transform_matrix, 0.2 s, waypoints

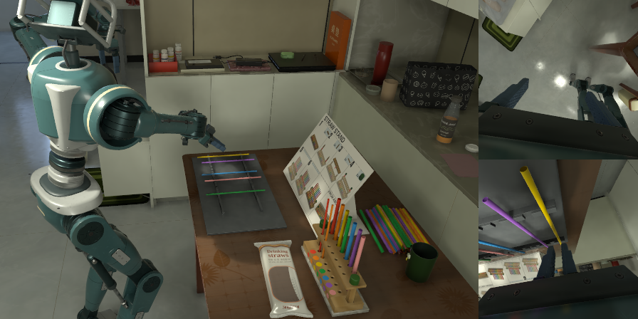R 600 -16 825, 65 -39 -65, 51 86 0, 14. L 353 441 1096, 0 0 -100, 0 -100 0, 110. Base. Camera -463 -1267 1766, 58 63 -52, 75 -66 4
right matrix: -0.559 0.509 0.655 0.600 0.333 0.860 -0.386 -0.016 -0.760 0.002 -0.650 0.825; gripper: 0.014
left matrix: 1.000 0.000 0.000 0.353 0.000 -1.000 0.001 0.441 0.000 -0.001 -1.000 1.096; gripper: 0.110
base: 0.000 0.000 0.000

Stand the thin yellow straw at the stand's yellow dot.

right matrix: -0.561 0.502 0.658 0.600 0.328 0.865 -0.380 -0.016 -0.760 0.002 -0.650 0.817
left matrix: 1.000 0.001 0.000 0.353 0.001 -1.000 0.000 0.441 0.000 0.000 -1.000 1.096
